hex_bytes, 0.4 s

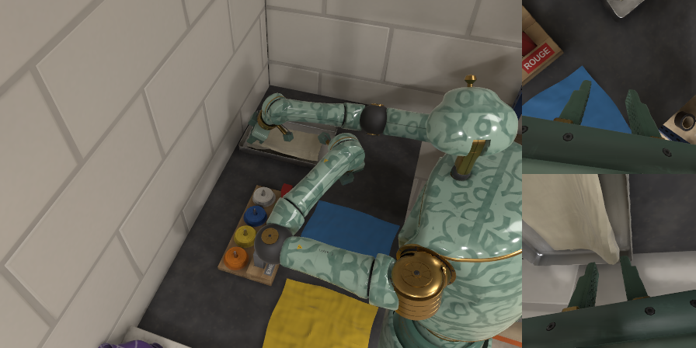R -86 1120 1109, -42 85 33, -34 19 -92, 30. L 167 1052 860, 1 93 37, 95 -13 30, 47. Base. Camera 1987, -4 77 64, 100 5 0

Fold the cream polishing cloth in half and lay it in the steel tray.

8478178A58127EF7FAB946AD7BC76881674EA57924800800800
